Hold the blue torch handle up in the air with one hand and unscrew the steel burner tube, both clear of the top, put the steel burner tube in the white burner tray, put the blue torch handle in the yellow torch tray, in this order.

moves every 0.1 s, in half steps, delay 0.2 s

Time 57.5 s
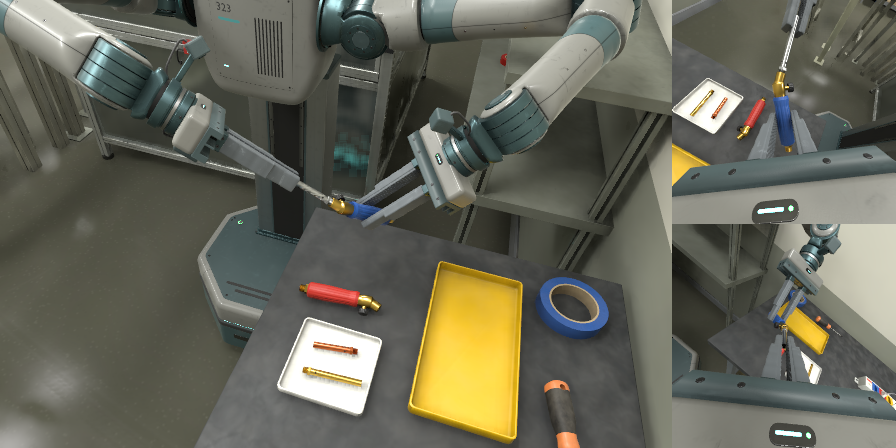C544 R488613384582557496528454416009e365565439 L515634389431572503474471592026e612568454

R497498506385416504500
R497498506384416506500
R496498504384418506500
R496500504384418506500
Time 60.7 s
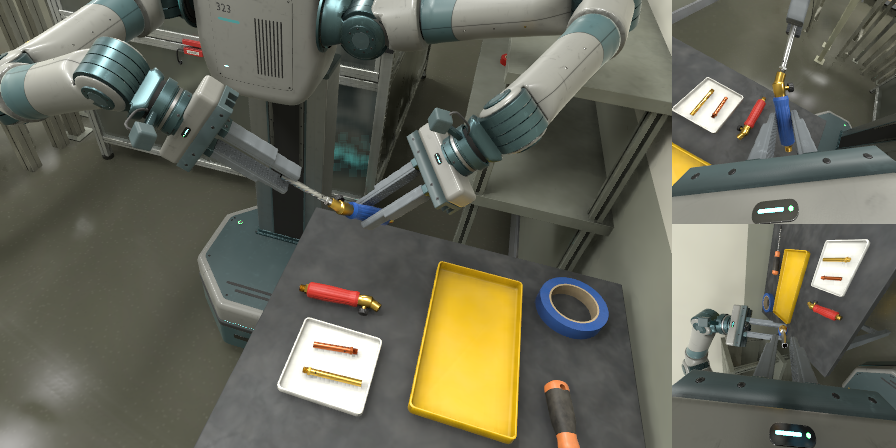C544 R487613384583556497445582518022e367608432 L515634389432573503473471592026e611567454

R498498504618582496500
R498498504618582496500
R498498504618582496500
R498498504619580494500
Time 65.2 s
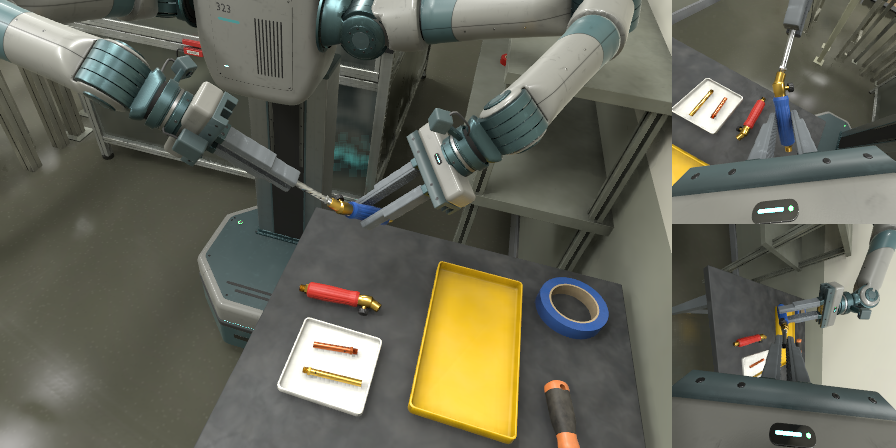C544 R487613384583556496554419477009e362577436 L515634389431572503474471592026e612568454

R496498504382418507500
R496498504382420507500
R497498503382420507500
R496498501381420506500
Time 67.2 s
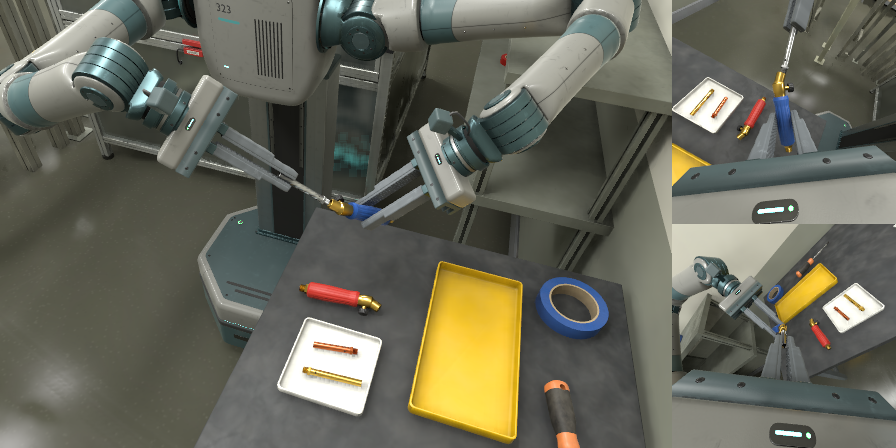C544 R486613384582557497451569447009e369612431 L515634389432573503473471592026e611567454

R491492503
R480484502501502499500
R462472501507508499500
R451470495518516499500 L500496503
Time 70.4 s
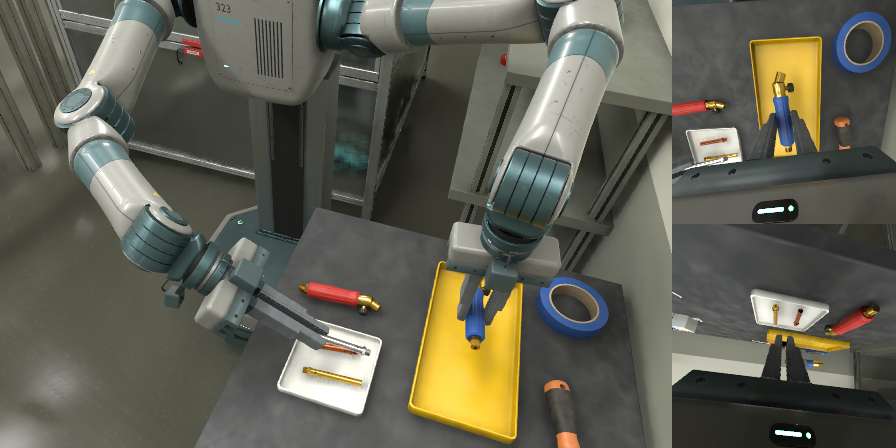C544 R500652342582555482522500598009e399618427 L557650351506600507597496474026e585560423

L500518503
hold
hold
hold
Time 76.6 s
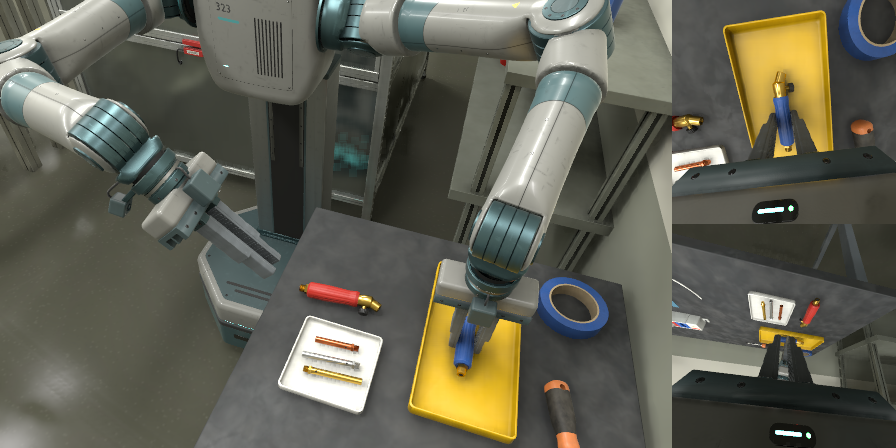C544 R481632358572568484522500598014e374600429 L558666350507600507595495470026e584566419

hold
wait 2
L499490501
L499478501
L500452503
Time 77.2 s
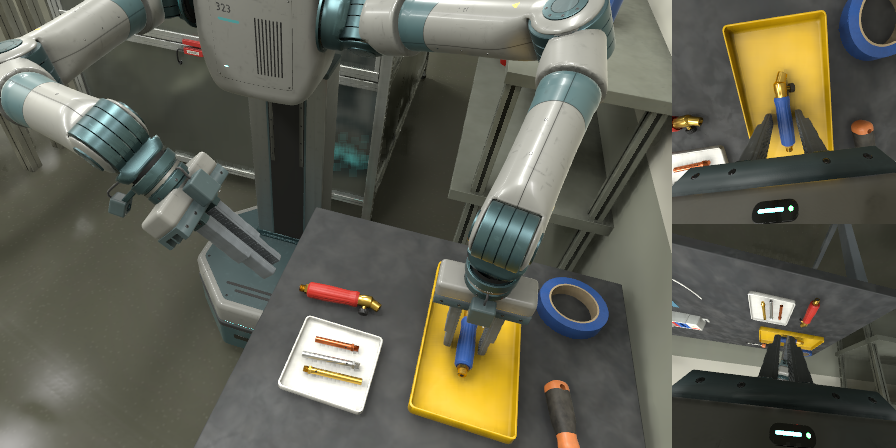C544 R481632358572568484522500598014e374600429 L558666351507600506595495470042e585566419

L501430510
L508408526
L515398544
L524398566
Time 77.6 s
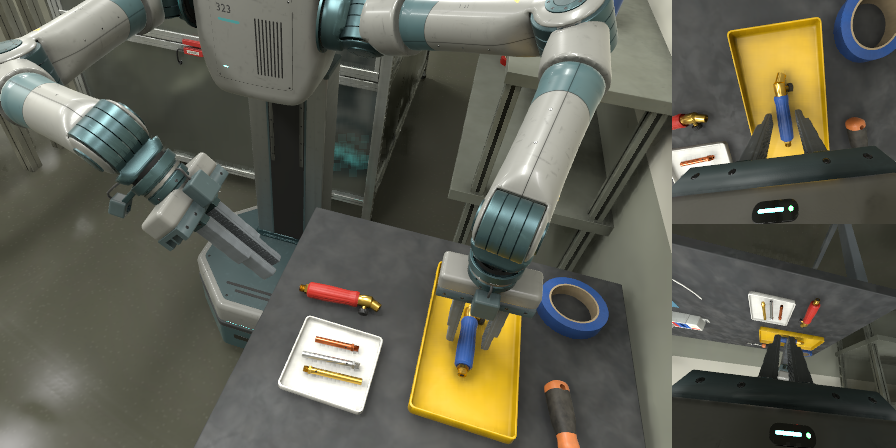C544 R481632358572568484522500598014e374600429 L558660351508600506595494470042e585563421

L529408580
L532426583
L528442576
L520460558
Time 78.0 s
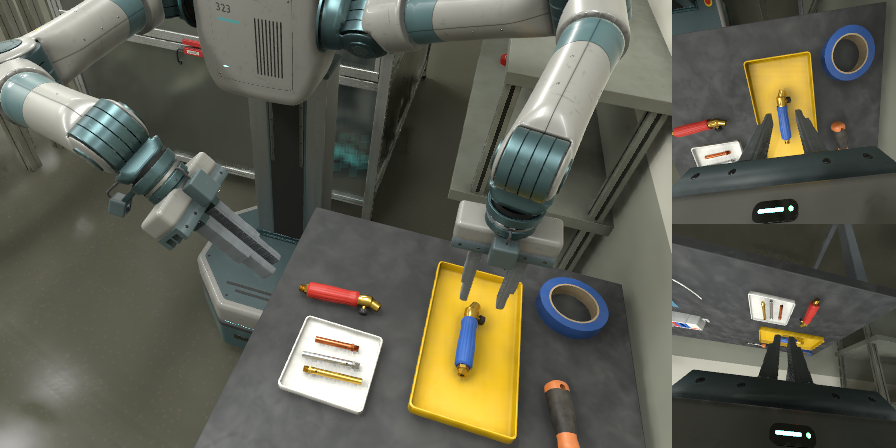C544 R481632358572568484522500598014e374600429 L561644360507600505595494470042e593558432

L513474540
L508486523
L503492511
hold
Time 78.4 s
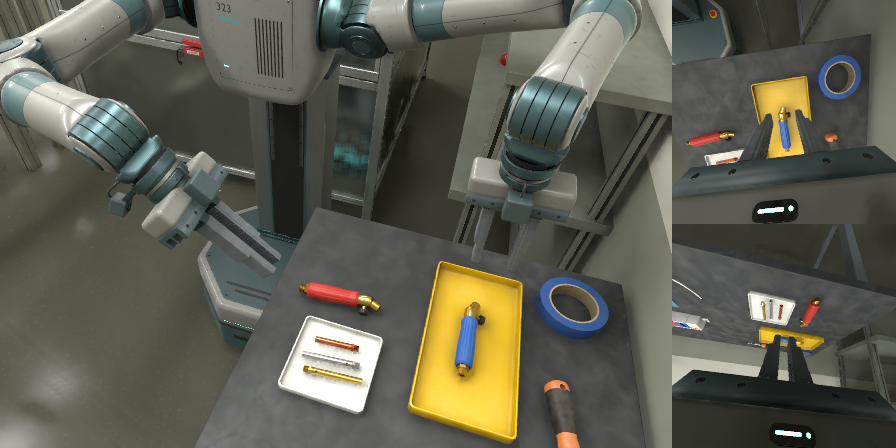C544 R481632358572568484522500598014e374600429 L566636371507600505595495470042e601559442

hold
hold
hold
hold
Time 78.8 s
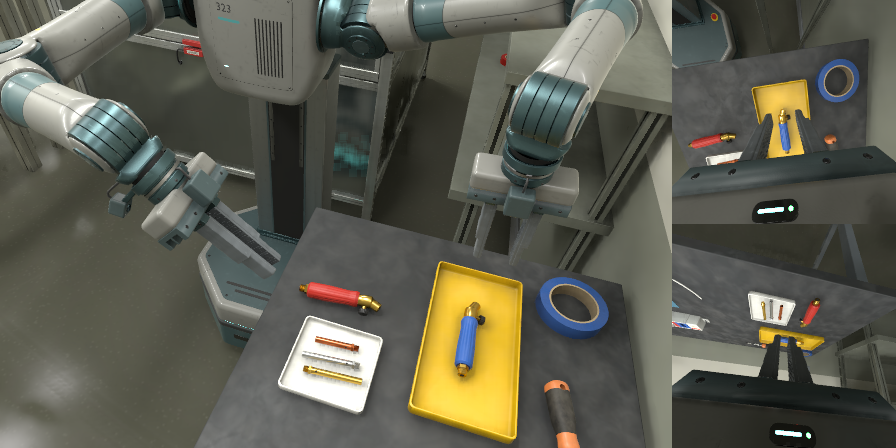C544 R481632358572568484522500598014e374600429 L566635371508600506595495470042e601559442

hold
hold
hold
hold
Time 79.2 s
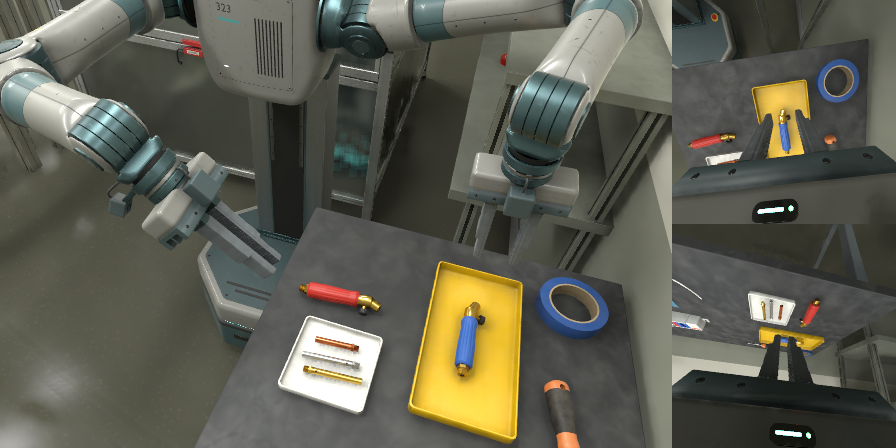C544 R481632358572568484522500598014e374600429 L566635371508600506595495470042e601559442

done
